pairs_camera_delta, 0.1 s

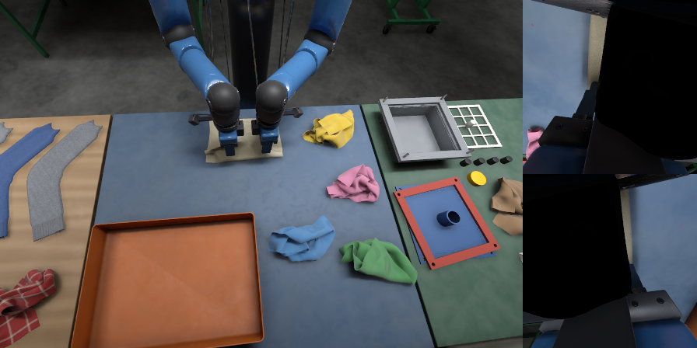R -102 -90 756, -6 39 92, 13 92 -38, 41. L 12 -101 769, -6 38 92, -13 -92 37, 43. Base. Camera 704, 6 -39 -92

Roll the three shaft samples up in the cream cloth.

R: position x=-1 y=+1 z=+4 rotation rx=-0.1 ry=+0.1 rz=-0.1 | L: position x=+0 y=+1 z=+4 rotation rx=-0.1 ry=+0.0 rz=+0.0 | base forward=+0 left=+0 turn_left=+0.0
